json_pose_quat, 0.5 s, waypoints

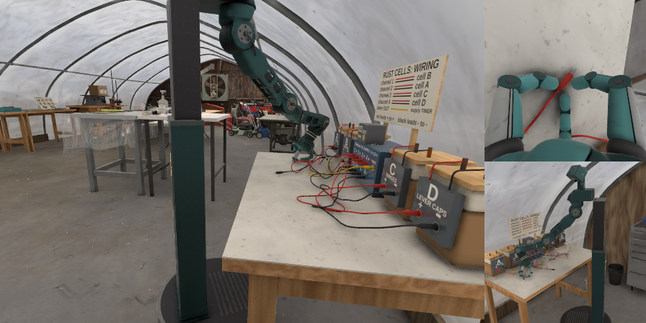R 503 206 10, -2 53 -84, 84 47 28, 25, tips 0 -21 136, 17 10 137, -18 11 137. Base. Camera -205 -926 327, 31 92 -25, 95 -32 2
{"arm": {"position": [0.503, 0.206, 0.010], "rotation": [0.140, -0.457, -0.845, -0.241], "gripper": 0.025, "thumb": [0.000, -0.021, 0.136], "index": [0.017, 0.010, 0.137], "middle": [-0.018, 0.011, 0.137]}, "base": [0.000, 0.000, 0.000]}

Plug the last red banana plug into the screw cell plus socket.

{"arm": {"position": [0.502, 0.206, 0.003], "rotation": [0.145, -0.457, -0.846, -0.234], "gripper": 0.012, "thumb": [0.000, -0.015, 0.136], "index": [0.010, 0.006, 0.137], "middle": [-0.012, 0.007, 0.136]}}
